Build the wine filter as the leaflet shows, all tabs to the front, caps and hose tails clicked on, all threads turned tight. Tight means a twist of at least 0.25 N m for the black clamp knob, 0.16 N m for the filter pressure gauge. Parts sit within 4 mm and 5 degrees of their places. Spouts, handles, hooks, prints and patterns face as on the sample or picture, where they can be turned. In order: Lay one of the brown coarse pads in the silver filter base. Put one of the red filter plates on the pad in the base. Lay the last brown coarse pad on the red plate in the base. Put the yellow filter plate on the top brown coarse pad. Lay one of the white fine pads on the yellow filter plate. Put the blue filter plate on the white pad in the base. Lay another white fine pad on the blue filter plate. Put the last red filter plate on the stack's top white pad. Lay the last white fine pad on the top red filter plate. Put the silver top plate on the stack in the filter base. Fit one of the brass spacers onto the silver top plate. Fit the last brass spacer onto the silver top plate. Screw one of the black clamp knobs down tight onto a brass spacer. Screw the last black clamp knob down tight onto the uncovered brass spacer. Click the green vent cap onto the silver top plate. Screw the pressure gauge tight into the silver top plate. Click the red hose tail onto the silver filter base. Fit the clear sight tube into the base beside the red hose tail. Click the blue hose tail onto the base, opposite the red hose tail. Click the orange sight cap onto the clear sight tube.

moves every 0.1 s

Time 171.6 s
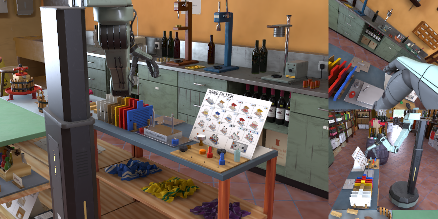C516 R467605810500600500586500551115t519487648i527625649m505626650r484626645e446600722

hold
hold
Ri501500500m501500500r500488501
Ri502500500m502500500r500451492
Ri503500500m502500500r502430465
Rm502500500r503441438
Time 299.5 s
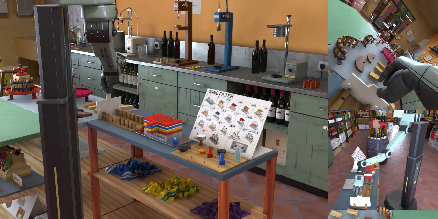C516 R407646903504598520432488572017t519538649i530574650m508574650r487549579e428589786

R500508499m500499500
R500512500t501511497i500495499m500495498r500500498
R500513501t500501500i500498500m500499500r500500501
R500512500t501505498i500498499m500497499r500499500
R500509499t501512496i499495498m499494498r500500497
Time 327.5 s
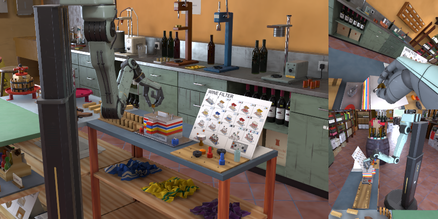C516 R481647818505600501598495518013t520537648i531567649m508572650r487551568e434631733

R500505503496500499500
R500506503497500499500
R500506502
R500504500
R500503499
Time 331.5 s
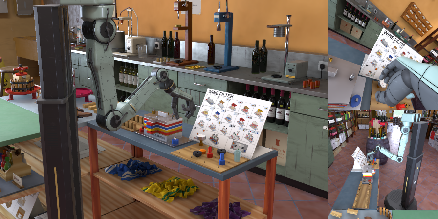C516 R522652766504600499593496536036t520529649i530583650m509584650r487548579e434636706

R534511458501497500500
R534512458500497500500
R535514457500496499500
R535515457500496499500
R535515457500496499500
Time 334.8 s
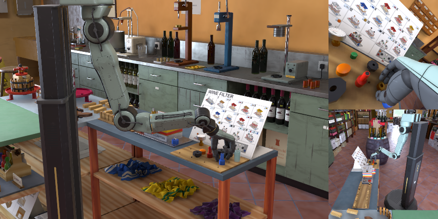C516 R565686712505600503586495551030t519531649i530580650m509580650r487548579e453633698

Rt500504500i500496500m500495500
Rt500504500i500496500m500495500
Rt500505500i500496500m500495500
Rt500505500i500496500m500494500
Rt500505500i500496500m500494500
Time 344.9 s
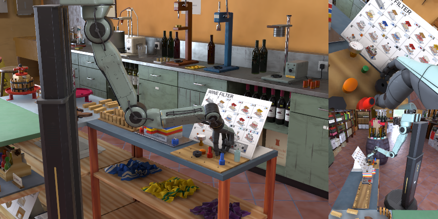C516 R567685731502600503564497577055t519519649i530593650m508593650r487548580e464629701

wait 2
Rt500504500i500497500m500497500
Rt500505500i500495500m500495500
Rt500505500m500495500
Rt500504500i500496500m500495500
Rt500504500i500496500m500495500
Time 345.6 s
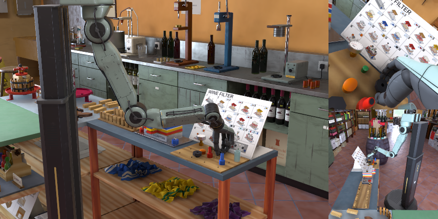C516 R567685731502600503564497577043t519525649i530588650m508586650r487548580e464629701

Rt500504500i500496500m500495500
Rt500504500i500496500m500495500
Rt500499500i500496500m500501500
Rt500501500i500501500m500499500
Rt500508499i500498500m500496499r500500499
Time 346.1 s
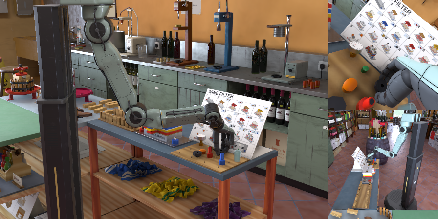C516 R567685731502600503564497577040t519525649i531584650m508584650r487548580e464629701

Rt501515497i499495499m499493498r500500496
hold
R500497500t501514497i499493498m500492497r500500496
R500490500t501513498m500492498r500500497
R496482504500498500500r500500497
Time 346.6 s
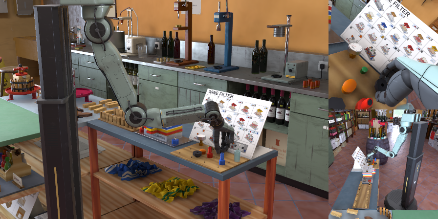C516 R567682731502600503563497577036t519528649i530584650m508583650r487549574e464629701

R488474511500495500500r500500497
R480469520500492500500t501514497r500501497
R472468528500489500500t501516497i500493499r500501497
R466469533500487501500t501517496i499492499m500492498r500501497
R464470535500486501500t501519495i499491498m500491497r500501497
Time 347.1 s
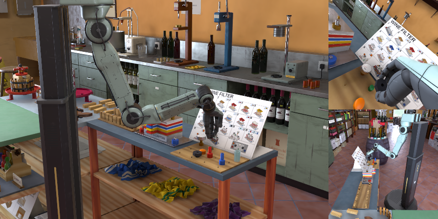C516 R553665745502600503548497588036t519528649i531584650m508582650r487550569e460631704

R464471536501486501500
R462473537501485501500t502518496r500502499
R461475538500485501500
R461477539500485501500
R460479539501484501500
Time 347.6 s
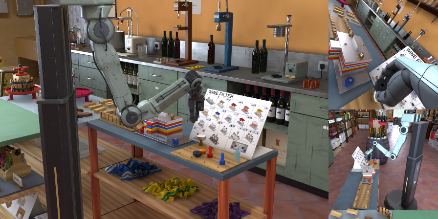C516 R532651766502600503522497598036t519528649i531583650m508582650r487552568e456632709

R459481540501484501500
R460482540500484501500
R459484540500484501500
R458486541501484501500
R458489541501484501500
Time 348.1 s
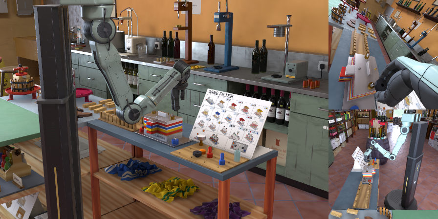C516 R510642788501600503492497600036t519528649i531583650m508582650r487552568e455631717

R458491541500483501500
R458494542500483501500
R459497541501484501500
R462499539501485501500
R466503534501487501500
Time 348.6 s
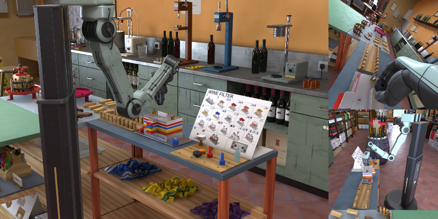C516 R489640810499600502463498593036t519528649i531583650m508582650r487552568e455629728

R471506529501489501500
R479509520501492501500
R490512509501496501500
R497511502
R500505500
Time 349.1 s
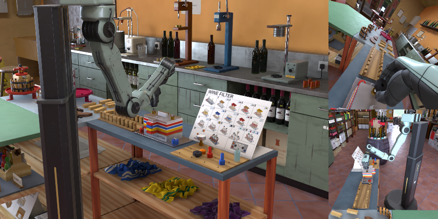C516 R481646818498600503454497589036t519528649i531583650m508582650r487552568e453628732

hold
hold
hold
hold
R501503500
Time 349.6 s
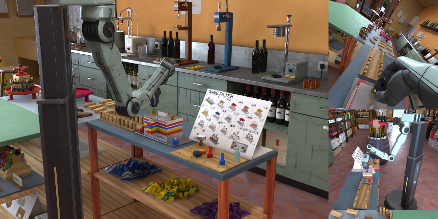C516 R481646818498600503454496589036t519528649i531583650m508582650r487552568e453628732

R502505500500500499500
R501506500
R500506500
R500505500
R500503500
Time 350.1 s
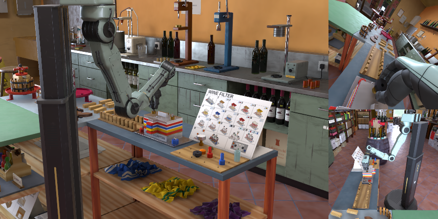C516 R482649818499600503454497589036t519528649i531583650m508582650r487552568e452629731

hold
hold
hold
R500502499
R500504499
R500504499
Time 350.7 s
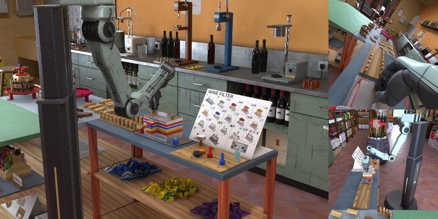C516 R482650818499600503454497589036t519528649i531583650m508582650r487552568e452629730

R500503499499500500500
R500502499499502500500
R500501499500505500500
R500501499500515500500
R500501499500526500500
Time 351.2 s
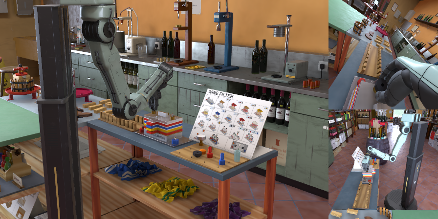C516 R482651818499600503469497595036t519528649i531584650m508582650r487552568e450630728

R500501498500533500500
R499501498500537500500
R499501499500537500500
R500501499500534499500
R500501499500526499500
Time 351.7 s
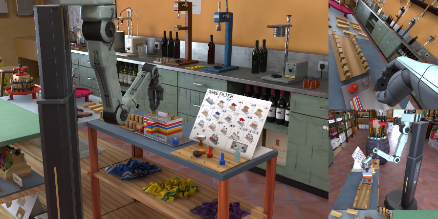C516 R482651817501600503532497595036t519529649i531584650m508583650r487552568e439634720

hold
R500501499500503500500
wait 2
Rt501510498i499494499m500495498
R499501500t500501500i500499500m500499500
R498501501t500499500i500501500m500501500
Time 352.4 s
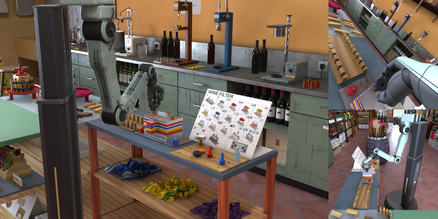C516 R482651817501600503538497592037t519528649i531584650m508583650r487552568e437634719

R498500502
R496500505t500499500i500501500m500501500
R494500509501499500500i500501500m500501500
R492500514501498500500t501497500i500505500m500504500
R493500519t502497500i500506500m500507500r500498505
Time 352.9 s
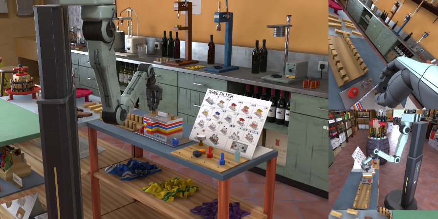C516 R479651821501600503537497593047t517521649i531587650m508586650r487552568e438634721

R498500523500498500500t503499499i500504500r500499506
R504499525r500499506
R510500521501498500500t500506499r500499506
R516499515501498500500t497509499r500498505
R520499507501498500500t494509499r500498504
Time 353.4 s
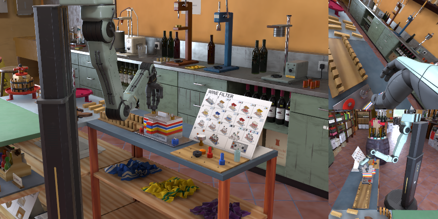C516 R481651831501600503535497594054t528518648i531591650m508592650r487549577e441631729

R522500500501497499500t490507500
R521501491500497499500t488501500r500500501
R516502485500497500500t487495501
R509502480500497500500t490489501
R501502479500497500500t495487501
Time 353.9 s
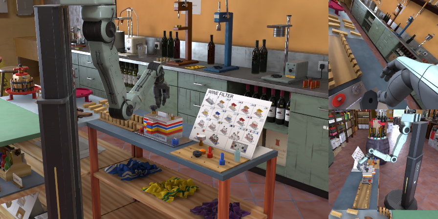C516 R490651828501600503532497595041t516531647i531591650m508592650r487548579e445631728

R492501481500497500500t499487501
R486501485500498500500t503490501
R482500491500498500500t505493501
R480500497500498500500t506497501
R481500505500498500500t507500501
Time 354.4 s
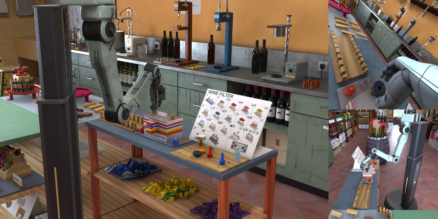C516 R483651820501600503527496596058t514514648i531591650m508592650r487548579e440633722

R483500512500498500500t507504501
R489500517500498500500t505505500
R496500520500498500500t504508500
R504499520t502510499
R511499518501498500500t499511499
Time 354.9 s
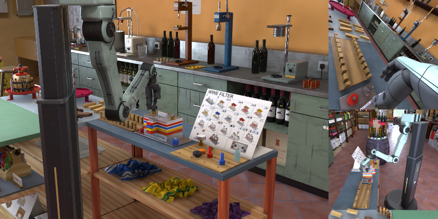C516 R478651829501600503524497597057t525515649i531591650m508592650r487548579e441632727

R517500512501498500500t496510499
R521500505500498500500t493507499
R522500497500497500500t490502500
R520501490t489497500
R514502483500498500500t490491501
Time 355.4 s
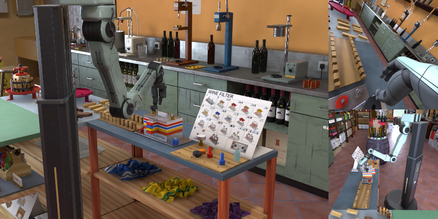C516 R487651831500600503520497598039t521533647i531591650m508592650r487548579e446630731

R508502479500497500500t493488501
R499502479500497500500t497485502
R492501481500498500500t501486501
R485501486500498500500t504490501
R481501491500498500500t506494501
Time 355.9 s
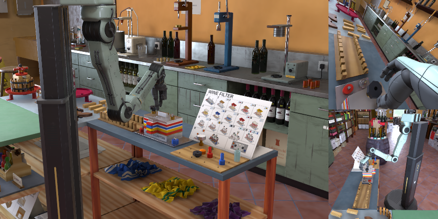C516 R487651822500600504516496599053t512519648i531591650m508592650r487548579e443632724

R479500498500498500500t508498501
R480500506500498500500t508501500
R485500513500498500500t507505500
R490500517t504506500
R498500519500498500500t502509500
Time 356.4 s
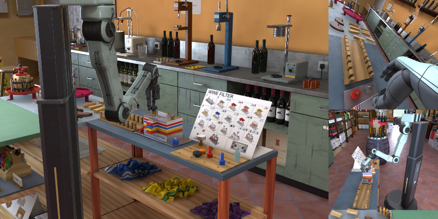C516 R477651824501600503512496599060t521512649i531591650m508592650r487548579e441633725

R505500519t500510499
R512500516500498500500t497510499
R518500511501498500500t494509499
R522500503501498500500t492505500
R522501495500497500500t490500500
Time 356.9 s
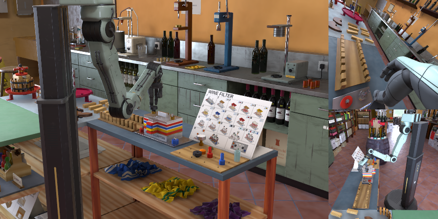C516 R482651833500600504509496600043t526530648i531591650m508592650r487548579e445630732

R519502487t490494500
R513502482500498500500t492490501
R505502479500498500500t495487501
R497502478500497500500t500486502
R490502481t503488501
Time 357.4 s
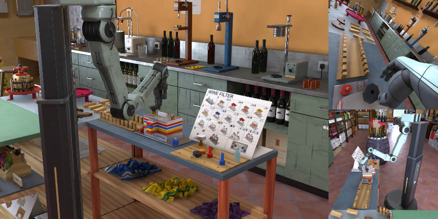C516 R488651826500600504505496600047t513526648i531591650m508592650r487548579e446631728

R484501486500498500500t505492501
R480500493500498500500t507496501
R479500500500498501500t508500501
R481501507500498501500t508503500
R484501513500498500500t507506500
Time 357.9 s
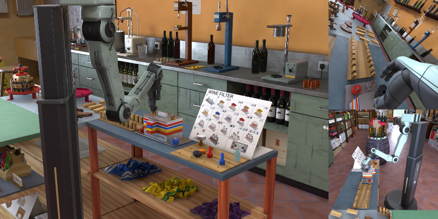C516 R478652822500600504501496600061t519512649i531591650m508592650r487548579e442633724

R491500517500498500500t504509500
R499500520500498500500t501510500
R507500518500498500500t499511499
R514500515500498500500t496510499
R519500509501498500500t493507499
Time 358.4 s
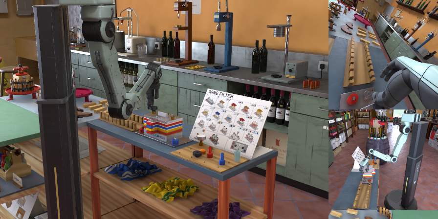C516 R477652831500600503498497600051t528522649i531591650m508592650r487548579e445630731

R522501501501498500500t491502500
R521501493500498500500t490497500
R517502486500497500500t491492500
R511502481t494488501
R504502478500498500500t497486501
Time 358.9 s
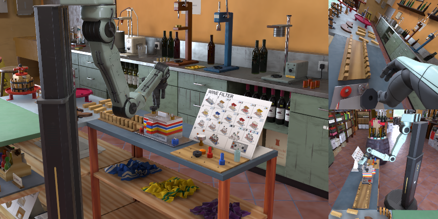C516 R487651829500600504494496600042t514530647i531591650m508592650r487548579e449629731

R495502478500498500500t501486502
R489501481500498500500t504489501
R486501488499498500500t506493501
R487501493t508498501
R492501497t508502501
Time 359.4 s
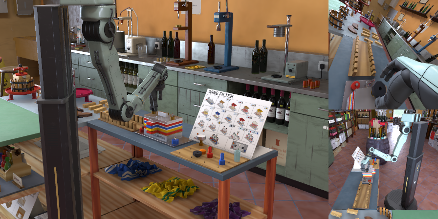C516 R482652821500600503490497599059t515513649i531591650m508592650r487548579e445632725

Rt507504501
R500499500t504506500
Rt502507500
Rt501507499
R496500501t500508499
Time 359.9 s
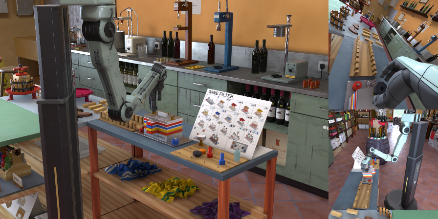C516 R481652820500600503491497600057t522516649i531591650m508592650r487548579e445632725

R491500502t499508499
R487499506t499509499
R485499511t500510499
R489499516t500511499
R495500519t499511499
